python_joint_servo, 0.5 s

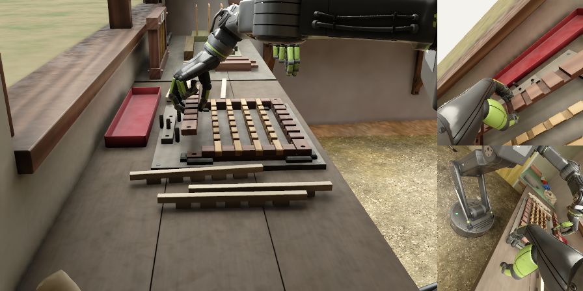R joints 85 64 -84 72 124 -97 -100, 441 -386 83, 0 0 -100, -35 94 0, 43, tips 15 18 124, 24 75 125, 7 76 125, -10 40 66, -21 39 59. L joints 92 6 -100 70 58 -79 89, 610 1 62, -1 0 -100, -94 -33 1, 25, tips 15 -27 124, 24 -67 126, 7 -67 125, -10 -42 56, -22 -41 51. Torso joints 368. Base. Camera 220 1016 378, 28 -89 -36, -95 -30 -1
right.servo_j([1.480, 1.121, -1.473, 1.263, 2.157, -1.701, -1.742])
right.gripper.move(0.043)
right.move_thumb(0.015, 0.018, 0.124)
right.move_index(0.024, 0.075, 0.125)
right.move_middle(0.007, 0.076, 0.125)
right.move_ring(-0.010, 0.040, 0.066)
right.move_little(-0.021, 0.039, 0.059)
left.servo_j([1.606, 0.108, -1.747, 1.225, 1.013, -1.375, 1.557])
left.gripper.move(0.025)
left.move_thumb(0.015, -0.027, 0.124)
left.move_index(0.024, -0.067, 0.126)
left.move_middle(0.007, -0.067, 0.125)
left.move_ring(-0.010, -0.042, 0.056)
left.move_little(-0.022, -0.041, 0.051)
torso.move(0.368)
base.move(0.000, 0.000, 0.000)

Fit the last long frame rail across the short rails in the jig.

right.servo_j([1.479, 1.121, -1.474, 1.262, 2.157, -1.700, -1.743])
right.move_middle(0.006, 0.076, 0.125)
left.servo_j([1.588, 0.093, -1.750, 1.200, 1.001, -1.365, 1.567])
left.gripper.move(0.010)
left.move_thumb(0.017, -0.045, 0.119)
left.move_index(0.023, -0.058, 0.123)
left.move_middle(0.006, -0.059, 0.122)
left.move_little(-0.021, -0.040, 0.052)
